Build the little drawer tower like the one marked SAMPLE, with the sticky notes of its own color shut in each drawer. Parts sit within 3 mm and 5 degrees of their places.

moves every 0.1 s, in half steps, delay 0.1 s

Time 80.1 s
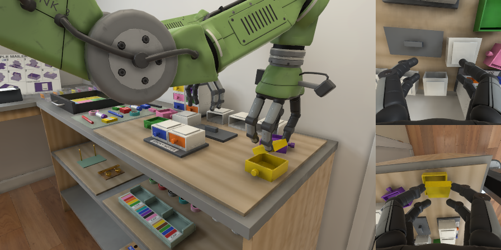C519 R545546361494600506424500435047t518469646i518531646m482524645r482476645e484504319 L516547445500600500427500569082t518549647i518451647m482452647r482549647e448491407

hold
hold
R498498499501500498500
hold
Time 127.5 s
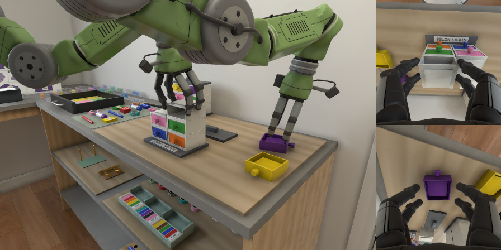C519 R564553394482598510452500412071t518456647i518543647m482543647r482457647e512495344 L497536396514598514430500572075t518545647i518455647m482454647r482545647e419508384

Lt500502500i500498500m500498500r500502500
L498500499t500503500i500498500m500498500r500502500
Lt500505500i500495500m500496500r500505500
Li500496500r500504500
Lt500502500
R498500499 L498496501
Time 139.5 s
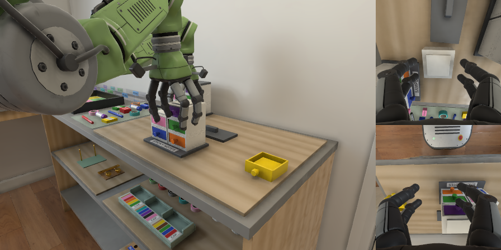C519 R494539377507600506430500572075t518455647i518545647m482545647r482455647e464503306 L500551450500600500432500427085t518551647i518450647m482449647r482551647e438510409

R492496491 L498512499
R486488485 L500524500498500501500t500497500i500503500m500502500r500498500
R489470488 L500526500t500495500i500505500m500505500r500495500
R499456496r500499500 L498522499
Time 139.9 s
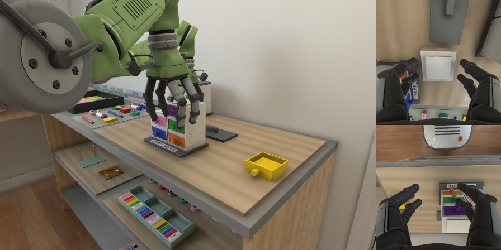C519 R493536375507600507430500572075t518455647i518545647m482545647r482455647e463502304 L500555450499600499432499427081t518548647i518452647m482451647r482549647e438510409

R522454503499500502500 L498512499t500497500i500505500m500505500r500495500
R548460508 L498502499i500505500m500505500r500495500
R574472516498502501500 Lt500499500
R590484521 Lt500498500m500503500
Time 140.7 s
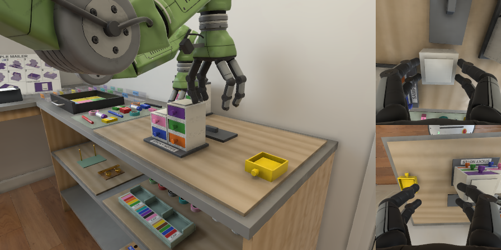C519 R520531381504600504431499573075t518455647i518545647m482545647r482454647e473496320 L500557450500600499432499427072t518544647i518457647m482457646r482544646e438511409

R553574510 L496462493500516500500t500496500i500508500m500508500r500491500
R544570507 L493462488500526500500i500507499
R532556499499500498500 L492468485500532500500
R524538490 L492472485500534500500
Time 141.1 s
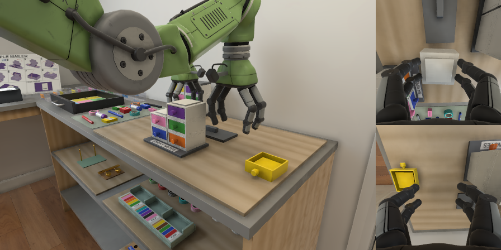C519 R531546383502600503432499573075t518455647i518545647m482545647r482454647e479502326 L500549449500600500423500437070t518544647i518458647m482458647r482544647e438509409

R519526485 L492478485500536500500
R517520478500502500500 L492478485500536500500
R516512469 L492478485500536500500
R515506458 L492480485499536502500
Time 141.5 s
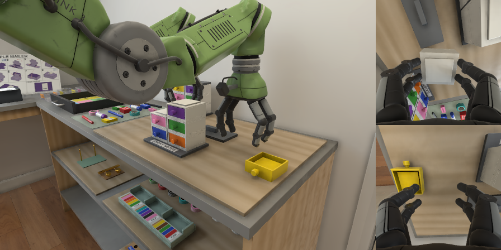C519 R536552379502600502432500574075t518455647i518545647m482545647r482454647e480505325 L498544446500600500408500460070t518544647i518458646m482458647r482544647e436507407

R514502452498502499500 L492480485499534502500
R514502454498502501500 L492480485500534500500
R515502458498502501500 L490478484500536500500
R512504462 L492478485500536500500
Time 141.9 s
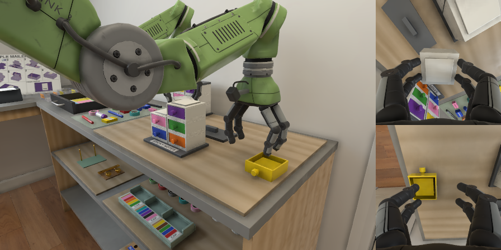C519 R539553370501600502433500574075t518455647i518545647m482545647r482454647e479506322 L497540442500600500401500486070t518544647i518458646m482458647r482544647e435505405

R510504467498500501500 L492480485500536500500
R509504471 L492480485500536500500
R506502479 L492480485500534500500
R502502486500502500500 L492480485500534500500
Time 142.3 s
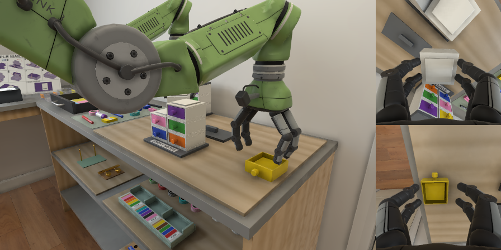C519 R542554362500600501433500574075t518455647i518545647m482545647r482454647e479507320 L495535439500600500401500517070t518544647i518458646m482458647r482544647e433500403

R501502490 L492480485500536500500
R500500492 L491480487500536500500
L489480486499534502500
L492482485499534502500
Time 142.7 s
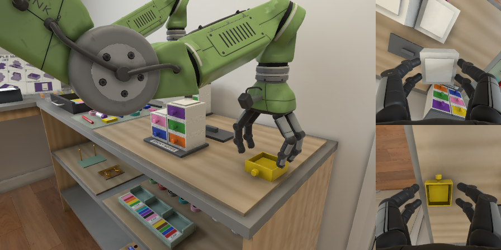C519 R543554361500600501434500575075t518455647i518545647m482545647r482454647e479507320 L494532436500600500408500540070t518544647i518458646m482458647r482544647e431498401

L492486485500534500500
R498500499 L492488485500536500500
L492490485500536500500
L492492485500534500500
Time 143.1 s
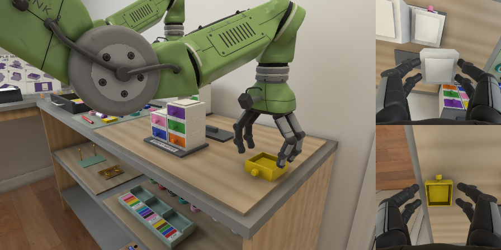C519 R543554361500600501434500575075t518455647i518545647m482545647r482454647e479507320 L493529433500600500422500563070t518544647i518458646m482458647r482544647e429494399

L490494484500534500500
L491494487500536500500
L491496487500536500500
L492498485500534500500
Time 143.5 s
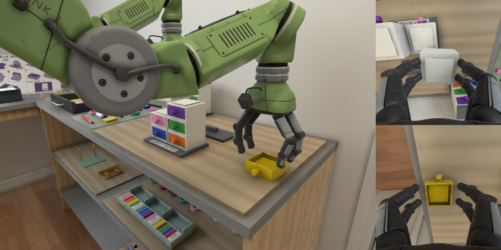C519 R543554361500600501434500575075t518455647i518545647m482545647r482454647e479507320 L491528430500600501445500583070t518544647i518458646m482458647r482544647e426492397

L492498485500534500500
L492500485500536500500
L492500485500536500500
L492498485500534500500
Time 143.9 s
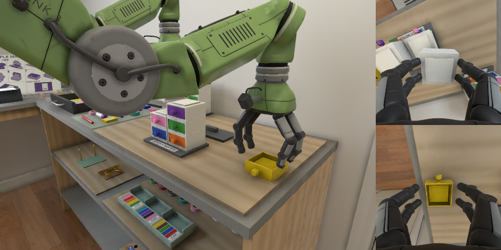C519 R543554361500600501434500575075t518455647i518545647m482545647r482454647e479507320 L490528427500600501466500594070t518544647i518458646m482458647r482544647e424491396

L492498485500534500500
Re502502501 L492500485500536500500e488486492
L490500484500536500500e490492493
R498498499 L491500487500532500500e495504496
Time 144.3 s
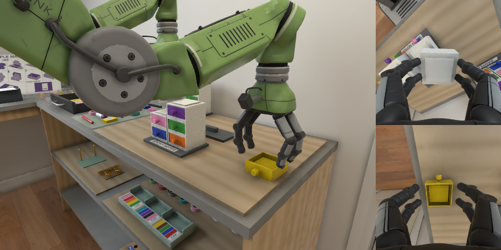C519 R543554361500600501434500575075t518455647i518545647m482545647r482454647e479507320 L488528423500600501496499600070t518544647i518458646m482458647r482544647e421489393

L494498492500520500500e499504498
Le502500501
hold
hold
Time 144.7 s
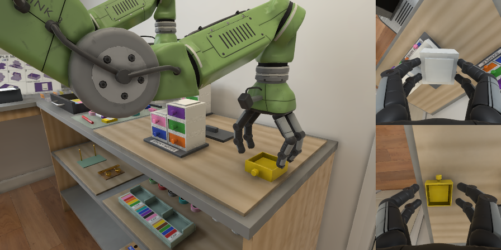C519 R543554361500600501434500575075t518455647i518545647m482545647r482454647e479508320 L488528422500600501505499600070t518544647i518458646m482458647r482544647e420490393

L495500494500514500500
L491500487500530500500
L490498484500536500500
L490498484500536500500e492504493
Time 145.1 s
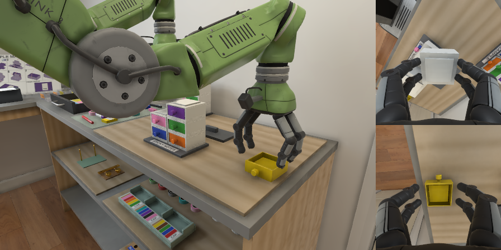C519 R543554361500600501434500575075t518455647i518545647m482545647r482454647e479508320 L487528421500600500519500598070t518544647i518458646m482458647r482544647e419490392

L492500485500536500500e493508496
L492500485500534500500e493504496
L492500485500534500500e491502495
Re502498501 L492502485500536500500e493506496
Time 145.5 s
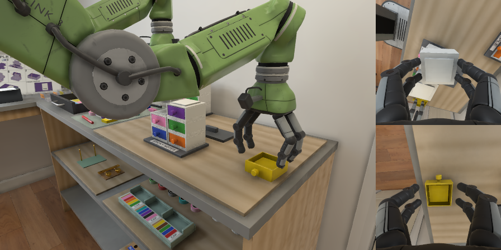C519 R543554361500600501434500575075t518455647i518545647m482545647r482454647e479508320 L485528418500600500545499589070t518544647i518458646m482458647r482544647e417491391

L492502485500536500500e493502496
L491502487500534500500e491502495
Re500498500 L493504489500526500500e497508497
L494506492500518500500e496508499
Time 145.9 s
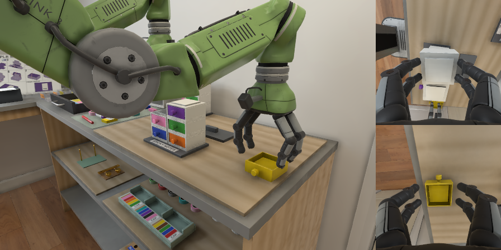C519 R542554361500600501434500575075t518455647i518545647m482545647r482454647e479508320 L484529415500600500568500573070t518544647i518458646m482458647r482544647e415492389

L497504495500510500500e498504499
Le500500500
L498498499
hold
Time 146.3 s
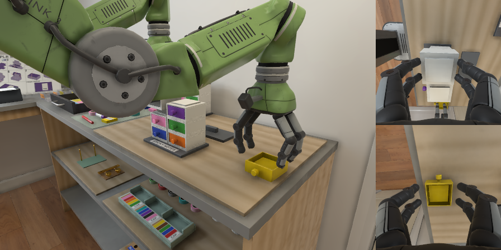C519 R543554361500600501434500575075t518455647i518545647m482545647r482454647e479507320 L484530414500600500571500570070t518544647i518458646m482458647r482544647e415493389

hold
L502504499
L509508497498500499500
L512508495
L507508496499500498500
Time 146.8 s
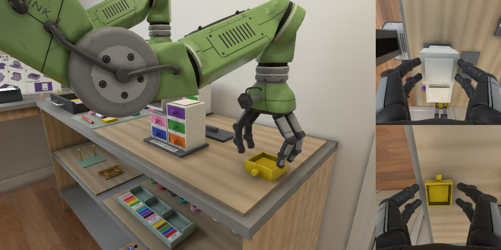C519 R542554361500600501434500575075t518455647i518545647m482545647r482454647e479507320 L485531414500600500571500570070t518544647i518458646m482458647r482544647e416493389

L503506497
L498508499
L498508499
L498508499t500497500i500505500m500505500r500494500
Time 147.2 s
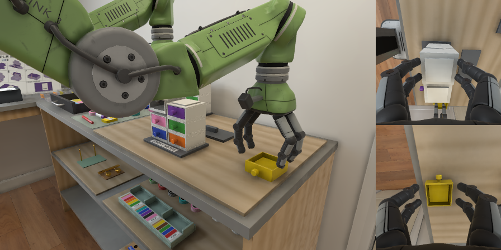C519 R543554361500600501434500575075t518455647i518545647m482545647r482454647e479507320 L486533413501600499571500570070t518544647i518458646m482458647r482544647e416495389

L498506499t500499500i500502500m500502500r500498500
L498504499t500501500i500499500m500499500r500501500
Lt500501500i500499500m500499500r500501500
Lt500502500i500498500m500498500r500502500
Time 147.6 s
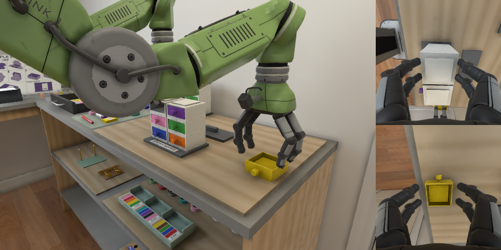C519 R543554361500600501434500575075t518455647i518545647m482545647r482454647e479507320 L486535413501600499571500570072t518545647i518457647m482457647r482545647e416496389

Lt500503500i500497500m500497500r500503500
Lt500504500i500496500m500496500r500504500
Lt500502500i500495500m500496500r500503500
R498500499
R499506502498500499500
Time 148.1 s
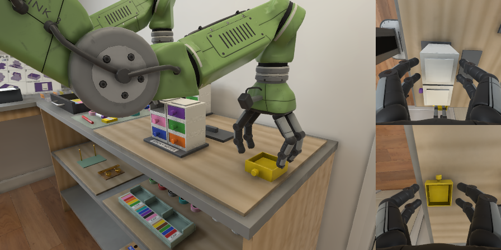C519 R543554361500600501434500575075t518455647i518545647m482545647r482454647e479507320 L486535413501600499571500570081t518549647i518452647m482452647r482549647e416496389

R499516504
R499526504
R499532502499500502500t500503500i500498500m500497500r500503500
R498528499t500505500i500495500m500495500r500505500
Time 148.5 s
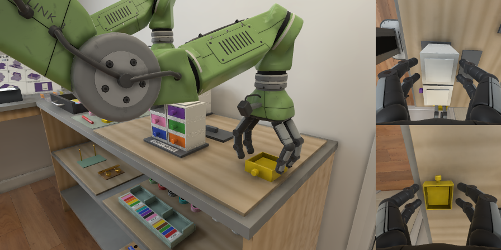C519 R543559361500600499434500575075t518455647i518545647m482545647r482454647e479509320 L486535413501600499571500570082t518549647i518451647m482452647r482549647e416496389

R498518499t500505500
R498508499501500498500t500505500i500495500m500495500r500505500
R498500499t500504500i500495500m500495500r500505500
hold
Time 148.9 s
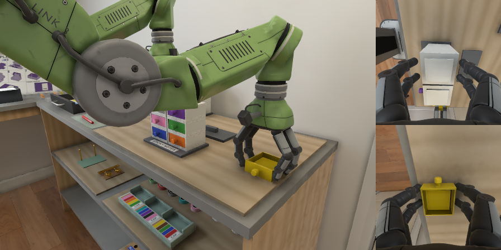C519 R543563361500600499434500575064t518460647i518540647m482540647r482460647e479510320 L486535413501600499571500570082t518549647i518451647m482452647r482549647e416496389

Rt500506499i500491499m500491499r500509499
Rr500508499
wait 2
R498494499e502494501 L498494499e500494500
R498480499e502482501 L498482499e500480500
R498464499e502470501 L496466499e502468501
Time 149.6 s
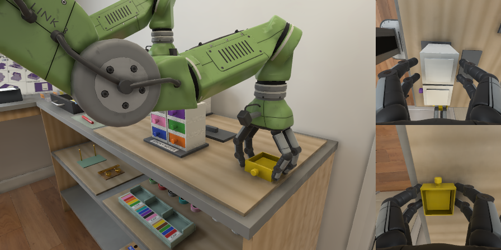C519 R543562361500600499434500575062t518461646i518539647m482539647r482461647e479509320 L486534413501600499571500570082t518549647i518451647m482452647r482549647e416494389

R498452499e502462501 L496454499e502460501
R498452499e502458501 L498452499e502456501
R498456499e502456501 L498456499e502456501
R498462499e502458501 L498462499e500460500
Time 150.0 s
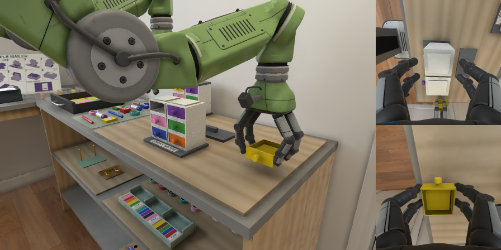C519 R543552361500600500434500575062t518461646i518539647m482539647r482461647e479500320 L486524413501600499571500570082t518549647i518451647m482452647r482549647e416485389

R498472499e500466500 L498472499e499468498
Le498484499
hold
hold
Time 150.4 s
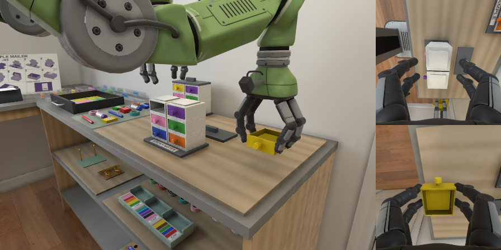C519 R543548361500600499434500575062t518461646i518539647m482539647r482461647e479495320 L486520413501600499571500570082t518549647i518451647m482452647r482549647e416481389

hold
R489490503 L495490503
R474482509 L489486507
R455470518 L476498524
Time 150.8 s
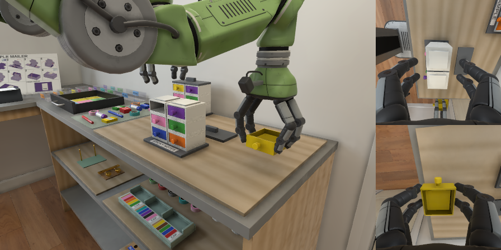C519 R542547362500600499434500575062t518461646i518539647m482539647r482461647e478495320 L486519414501600499571500570082t518549647i518451647m482452647r482549647e416480389

R438460525 L462516543
R426450532500498500500 L449528560
R421446535 L439536571502500501500
R418446536 L435540577
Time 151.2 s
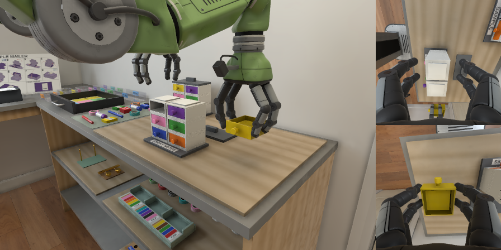C519 R528537368501600499433501575062t518461646i518539647m482539647r482461647e471490317 L477523424501600499571500570082t518549647i518451647m482452647r482549647e410483390

R418448536501498502500 L436540575
R418452536 L436538575
R416456535 L436538575501500502500
R412468536499498502500 L436538575
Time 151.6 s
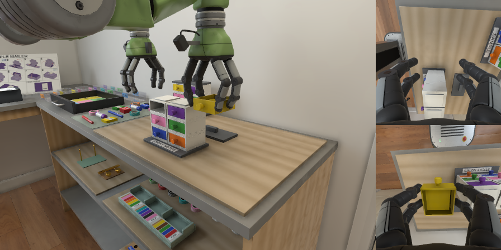C519 R510527376501600500433501574062t518461646i518539647m482539647r482461647e468483314 L463532441501600499571500570082t518549647i518451647m482452647r482549647e407486392

R409482539e496492499 L438538573e496506507
R406492541 L444534569
R406498541501498502500e500502508 L451530558e499502510
R409504537 L465520540504500501500
